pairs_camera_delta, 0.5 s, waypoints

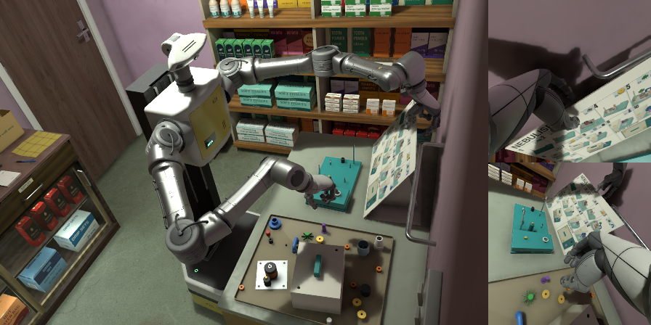R 251 131 1315, 18 74 65, 87 -43 25, 29, tips 15 28 134, 25 73 135, 7 73 135, -11 44 71. L 593 -116 1370, -11 70 71, -94 -30 14, 40, tips 14 -22 134, 26 -79 136, 7 -79 135, -11 -44 71. Base. Camera 1168, -18 -74 -65

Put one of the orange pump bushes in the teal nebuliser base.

R: position x=+0 y=+0 z=+0 grip=-1 thumb thumb_x=+0 thumb_y=+0 thumb_z=+0 index index_x=+0 index_y=+2 index_z=+0 middle middle_x=+0 middle_y=+0 middle_z=+0 ring ring_x=+0 ring_y=+0 ring_z=+0 | L: position x=-5 y=-33 z=-31 rotation rx=+0.1 ry=+0.0 rz=-0.1 thumb thumb_x=+0 thumb_y=+1 thumb_z=+0 index index_x=+0 index_y=+1 index_z=+0 middle middle_x=+0 middle_y=+1 middle_z=+1 ring ring_x=+0 ring_y=+0 ring_z=-1 | base forward=+0 left=+0 turn_left=+0.0
